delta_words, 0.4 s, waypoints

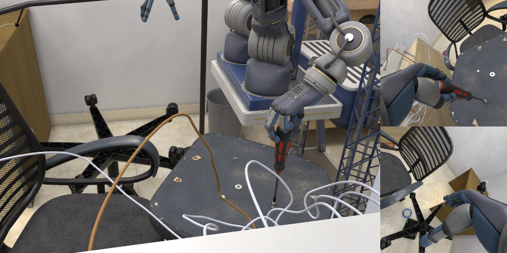R -89 337 1221, 0 100 0, -98 0 -18, 81, tips 13 -10 103, 18 89 104, 3 90 105, -11 90 102. L 192 429 689, -4 100 -3, 95 4 30, 21, tips 12 -20 104, 19 -52 105, 5 -55 105, -8 -36 47. Camera 1289, 0 51 86, 100 -1 0

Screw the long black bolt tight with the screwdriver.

R near 1 tipaway 0 L right 1 down 1 away 2 cw 54 close 15t502479494i499505498m500515493r500500500
